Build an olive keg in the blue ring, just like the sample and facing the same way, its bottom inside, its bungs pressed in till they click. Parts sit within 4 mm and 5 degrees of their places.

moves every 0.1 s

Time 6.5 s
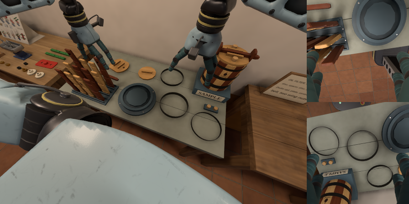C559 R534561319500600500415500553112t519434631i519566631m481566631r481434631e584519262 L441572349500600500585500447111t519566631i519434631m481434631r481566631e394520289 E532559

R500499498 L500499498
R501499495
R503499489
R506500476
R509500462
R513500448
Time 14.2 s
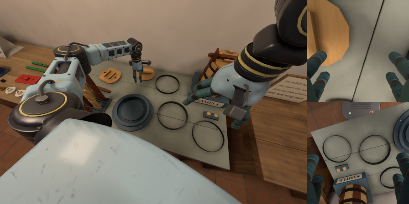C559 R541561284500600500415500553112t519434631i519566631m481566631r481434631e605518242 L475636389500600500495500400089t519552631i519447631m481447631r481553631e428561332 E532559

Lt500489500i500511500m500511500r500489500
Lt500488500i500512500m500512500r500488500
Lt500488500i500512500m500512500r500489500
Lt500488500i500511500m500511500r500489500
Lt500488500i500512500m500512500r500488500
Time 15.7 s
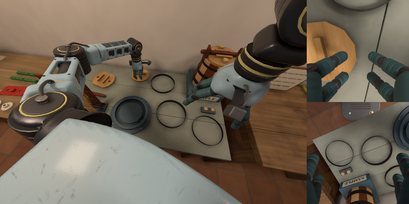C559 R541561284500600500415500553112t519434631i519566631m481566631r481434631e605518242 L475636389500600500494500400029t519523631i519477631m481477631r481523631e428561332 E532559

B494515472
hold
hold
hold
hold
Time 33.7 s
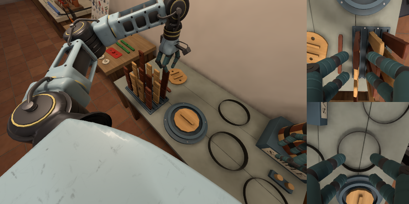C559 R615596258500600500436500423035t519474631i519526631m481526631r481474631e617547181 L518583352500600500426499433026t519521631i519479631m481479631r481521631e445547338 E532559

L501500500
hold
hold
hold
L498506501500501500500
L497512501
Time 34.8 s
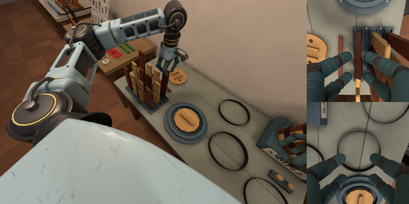C559 R615595258500600500436500423035t519474631i519526631m481526631r481474631e617547181 L518591353500600500425500434012t519514630i519486630m481486630r481514629e444549338 E532559

Lm500502501
L499503499t500494498i500511496m500512496r500488496
Lt500479488i500532480m500532479r500468480
Lt500470478i500543462m500543461r500457462
L499499499t500472481i500540465m500541464r500459464
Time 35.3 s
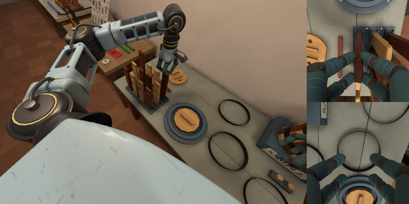C559 R615595258500600500436500423035t519474631i519526631m481526631r481474631e617547181 L518592353500600500425500434004t519510629i519490629m481490629r481510629e444550337 E532559

L499492499t500473481i500541463m500541463r500459463
L499483499t500473481
L500470497500498500500m500542462r500458462
L503462493500495500500i500541463
L511459481500485500500e512474500
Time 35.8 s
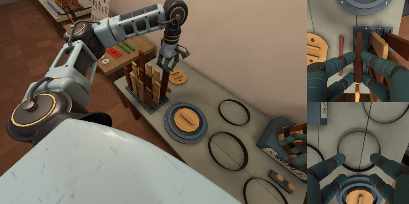C559 R615595257500600500436500423035t519474631i519526631m481526631r481474631e617547181 L519585352501600500426500433003t519510628i519490629m481490629r481510629e445547338 E532559

L519463468500475500500
L530474454500465500500
L539485445499459500500
L545493440499456500500
L547497439499454500500
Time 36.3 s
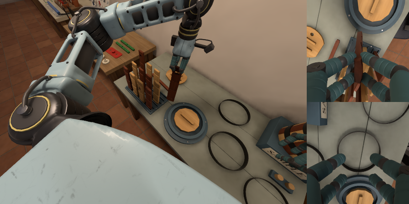C559 R615595258500600500436500423035t519474631i519526631m481526631r481474631e617547181 L528576339500600500455500411003t519510628i519490629m481490629r481510629e456539338 E532559

L547499438500454500500
L547500438500454500500
L547500437500454499500
L547499438499454499500
L547499439499455499500
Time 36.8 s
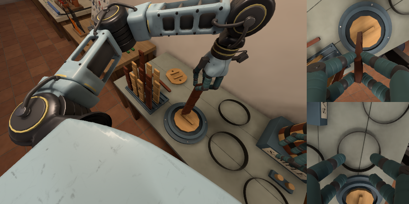C559 R615595258500600500436500423035t519474631i519526631m481526631r481474631e617547181 L549575313499600500521500402003t519510628i519490629m481490629r481510629e477536333 E532559

L545501441499457499500
L540508448500463499500
L533516456500471499500
L524521468500481499500
L515521478500489499500
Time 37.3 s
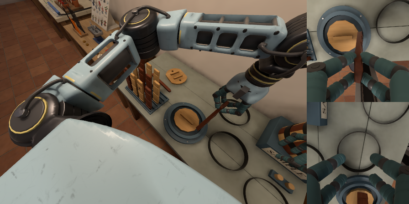C559 R615595258500600500436500423035t519474631i519526631m481526631r481474631e617547182 L563578295499600500561500421003t519510628i519490629m481490629r481510629e494535323 E532559

L508515488
hold
L500502498500499499500
hold
hold
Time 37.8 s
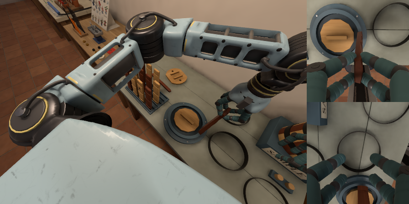C559 R615595258500600500436500423035t519474631i519526631m481526631r481474631e617547182 L567583290500600500566500425003t519510628i519490629m481490629r481510629e497536321 E532559

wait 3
L498499500t499473482i500541462r500458461
hold
hold
L495501502
L493504504500499500500
L491506506500499501500
L491507507500498501500e494500505
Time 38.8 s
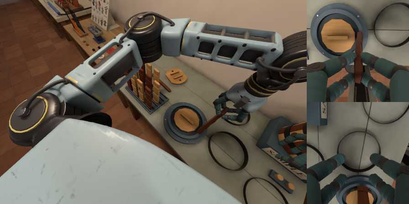C559 R615595258500600500436500423035t519474631i519526631m481526631r481474631e617547182 L565584292500600500567500425003t519510628i519490629m481490629r481510629e495536322 E532559

L493507505
L496507503
L498507500
L499506499
L499507498
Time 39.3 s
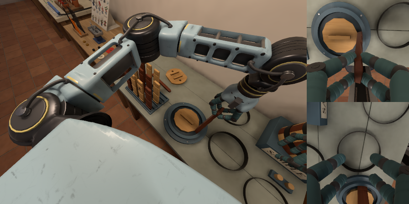C559 R615596258500600500436500423035t519474631i519526631m481526631r481474631e617547181 L564587293499600500568501426003t519510628i519490629m481490629r481510629e494537323 E532559

L499509499
L498510499
L498510500
L498507500
hold
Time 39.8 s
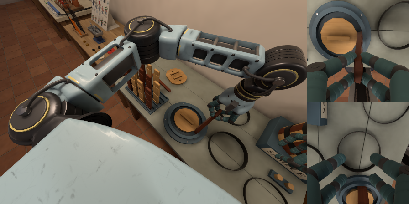C559 R615596258500600500436500423035t519474631i519526631m481526631r481474631e617547181 L564591293499600500568501426003t519510628i519490629m481490629r481510629e494539324 E532559

hold
Lt500479488i500534474m500535473r500465473
Lt500493496i500513493m500514493r500486493
Lt500501500i500499500m500499500r500501500
Lt500503500i500497500m500497500r500503500
Lt500504500i500495500m500495500r500504500
hold
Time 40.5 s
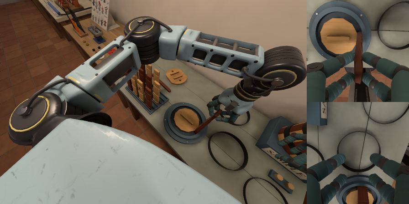C559 R615596258500600500436500423035t519474631i519526631m481526631r481474631e617547182 L564591293499600500568501426009t519513629i519488629m481487629r481513629e494539324 E532559

hold
Lt500503501i500496501m500496501r500504501
Lt500504502i500496502m500496501r500505501
L498493500t500504502i500495502m500495501
L498485500500501500500t500503501r500503501
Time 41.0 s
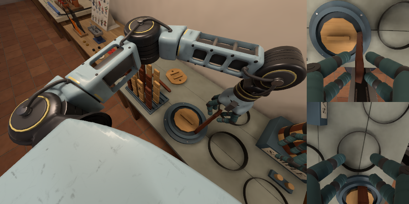C559 R615595258500600500436500423035t519474631i519526631m481526631r481474631e617547182 L564591293499600500568501426020t519519630i519482630m481482630r481519630e494539324 E532559

L495474502500503500500t500502501m500498501r500502501
L489469504500506500500m500499501
L476474512500515500500i500499500
L462486521500524500500
L450498531500534500500
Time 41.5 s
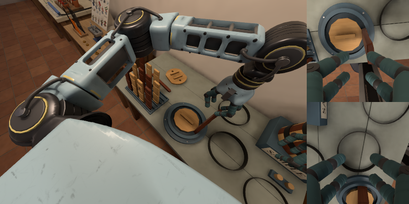C559 R615596258500600500436500423035t519474631i519526631m481526631r481474631e617547182 L557582297499600500554500416025t519521631i519479631m481479631r481521631e489535327 E532559

L444506539500539500500
L443511544500542500500
L443514547500544500500
L444516548500544501500
L445517549500544501500
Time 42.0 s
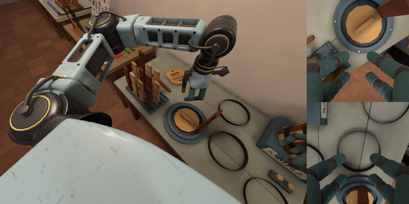C559 R615595258500600500436500423035t519474631i519526631m481526631r481474631e617547181 L536586314501600500501500400025t519521631i519479631m481479631r481521631e466541337 E532559

L445518550500544501500
L445518550500544500500
L445518549500544500500
L447517547500542500500
L452515542501538501500
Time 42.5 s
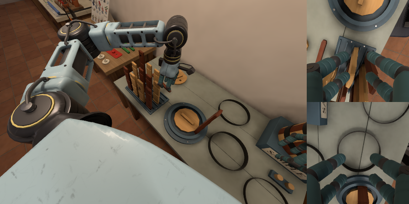C559 R615595258500600500436500423035t519474631i519526631m481526631r481474631e617547181 L516593333501600499446500416025t519521631i519479631m481479631r481521631e442546337 E532559

L459512536501532501500
L470509527501524501500
L479506518500516501500
L488504510500509501500
hold
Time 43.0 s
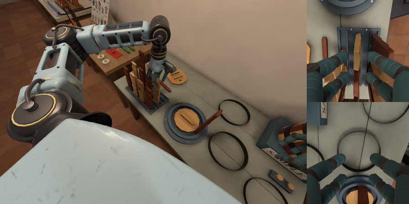C559 R615595258500600500436500423035t519474631i519526631m481526631r481474631e617547181 L507596342500600499425500433025t519521631i519479631m481479631r481521631e431548334 E532559

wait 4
L499499499
hold
L500499499
L500499499
hold
hold
L500505500
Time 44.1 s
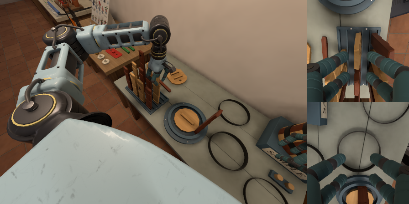C559 R615595258500600500436500423035t519474631i519526631m481526631r481474631e617547181 L506596342500600500425500434025t519521631i519479631m481479631r481521631e431548334 E532559

L500512500e499502500
L500518500500501500500e499503500
L500521500t500495500i500506500m500505500r500494500
L499519500i500510500r500490500
L499515499t500495500i500507500m500505500r500495500
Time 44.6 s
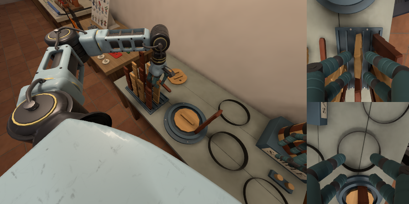C559 R615596258500600500436500423035t519474631i519526631m481526631r481474631e617547181 L507603343500600500425500434015t519517631i519485631m481483631r481515631e431550334 E532559

L499509499t500495500i500505500m500505500r500495500
L499505499t500495500i500503500m500505500r500497500
Lt500497499i500505498m500505498r500495498
Lt500487494i500520490m500520490r500480490
Lt500480489i500532481m500531482r500469481
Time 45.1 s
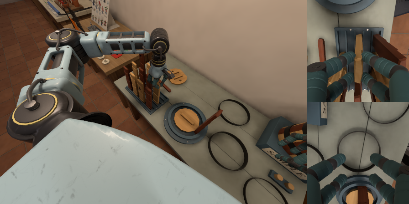C559 R615596258500600500436500423035t519474631i519526631m481526631r481474631e617547181 L507605343500600500425500434005t519511630i519490630m481489630r481511630e431551334 E532559

L499498499t500479489i500532480m500531481r500468480
L499492499t500478488i500533478m500533479r500467478
L499483499t500478487i500533477m500533478r500466477
L501471498500498499500
L504462496500494500500
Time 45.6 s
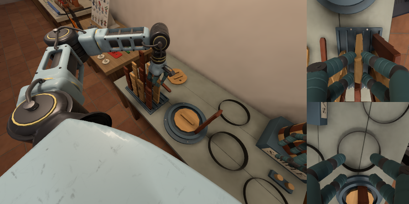C559 R615596258500600500436500423035t519474631i519526631m481526631r481474631e617547181 L507600342500600500425500434004t519510629i519490630m481489630r481510630e431549334 E532559

L513460490500484500500i500534476r500466476
L524465484500474500500t499478487m500534477r500465476
L536475478500464500500i500535476
L545485474500459500500e547490509
L551492473500456500500e553490507
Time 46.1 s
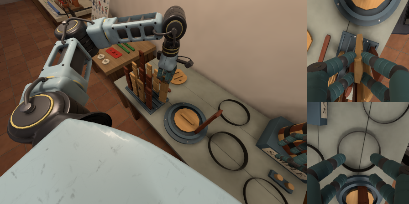C559 R615596258500600500436500423035t519474631i519526631m481526631r481474631e617547181 L518589336500600500456500410004t519510629i519490630m481489630r481510630e441545337 E532559

L554496472500455500500
L554498472500454499500
L555499472500454499500
L554500473500454499500
L555500473500454499500
